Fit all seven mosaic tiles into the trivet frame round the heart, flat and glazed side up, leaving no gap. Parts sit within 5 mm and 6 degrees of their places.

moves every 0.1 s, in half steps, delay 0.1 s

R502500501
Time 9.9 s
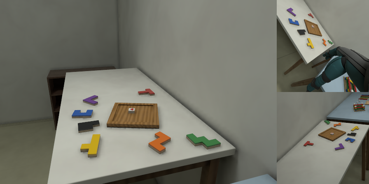C521 R417541332500600500585500553081t513490603i518589604m503590605e319483321

B502502500
B509506500
B518511500
B527517500
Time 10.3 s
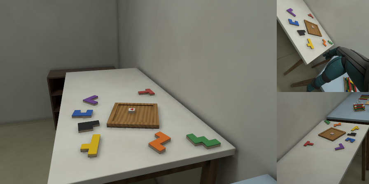C521 R418541334500600500585500553081t513490603i518589604m503590605e320483323

B535523501
B543528501
B549532501
B553535501
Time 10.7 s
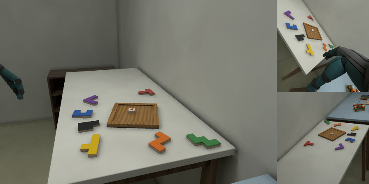C521 R426541352500600500585500553081t513490603i518589604m503590605e327483338

B556537501
B558538501
B559538500
B558538500
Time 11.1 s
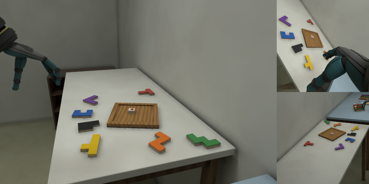C521 R438541378500600500585500553081t513490603i518589604m503590605e339483363

B555536501
B551533501
B545529501
B539525500
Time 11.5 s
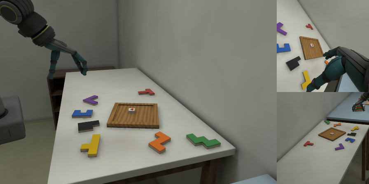C521 R449541402500600500584500554081t513490603i518589604m503590605e350483388

B531521500
B523515500
B514509501
hold
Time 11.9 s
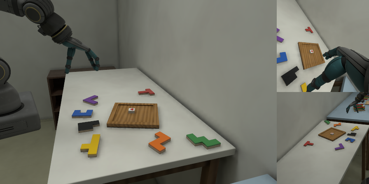C521 R455541416500600500584500554081t513490603i518589604m503590605e357483403

hold
hold
hold
hold
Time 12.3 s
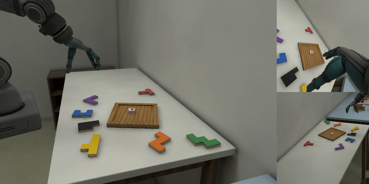C521 R456541416500600500584500554081t513490603i518589604m503590605e358483404

R509508499500504500500t500504501i500497501m500496500
R519518494500510500500t500509501i500491501m500491500
R542538482500526500500t500506501i500493501m500499500
R566556471500542500500t500515503i500490502m500494501
R588572461500556500500t500503500i500498500m500496500
